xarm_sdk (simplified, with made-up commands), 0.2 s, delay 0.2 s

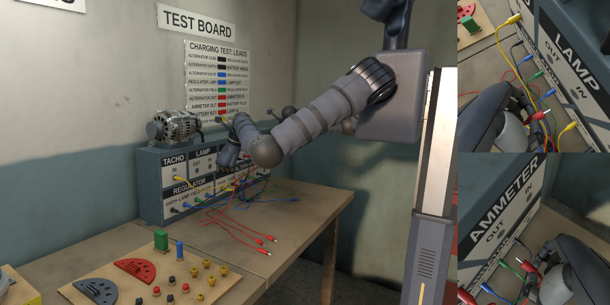R 579 -157 178, 28 57 -78, 19 -82 -54, 0, tips 19 36 105, 19 57 107, 7 45 62, -10 43 56, -22 42 51. L 583 186 173, 30 -55 -78, -14 -83 54, 0, tips 19 -36 105, 19 -57 107, 7 -45 63, -10 -42 56, -22 -41 51. Base. Camera -129 1115 496, 59 -78 -21, -80 -60 0
right.set_servo_cartesian([579.3, -157.3, 178.1, -145.3, -19.4, -0.3])
right.set_gripper_position(0)
right.move_thumb(19.4, 36.4, 105.4)
right.move_index(18.6, 57.1, 107.4)
right.move_middle(6.7, 45.0, 62.2)
right.move_ring(-10.0, 43.2, 55.8)
right.move_little(-22.4, 42.5, 50.7)
left.set_servo_cartesian([583.4, 185.8, 172.9, 145.4, -19.2, 3.2])
left.set_gripper_position(0)
left.move_thumb(18.8, -36.2, 105.2)
left.move_index(18.6, -56.5, 107.2)
left.move_middle(6.7, -45.3, 62.5)
left.move_ring(-9.6, -42.5, 56.1)
left.move_little(-21.9, -41.4, 51.2)
base.move(0.0, 0.0, 0.0)

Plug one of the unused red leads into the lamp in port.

right.set_servo_cartesian([615.3, -172.4, 163.6, -142.8, -19.4, -13.7])
right.set_gripper_position(1)
right.move_thumb(22.3, 61.0, 88.3)
right.move_index(24.7, 34.0, 88.3)
right.move_middle(6.6, 45.6, 61.5)
right.move_ring(-10.1, 43.3, 55.7)
right.move_little(-21.4, 41.9, 50.2)
left.set_servo_cartesian([619.3, 176.6, 157.5, 142.9, -19.5, 15.5])
left.move_thumb(20.2, -56.1, 92.2)
left.move_index(23.2, -36.0, 92.2)
left.move_middle(6.7, -45.4, 62.5)
left.move_ring(-10.6, -43.5, 55.1)
left.move_little(-21.9, -42.4, 50.2)
base.move(0.1, 0.0, 0.0)
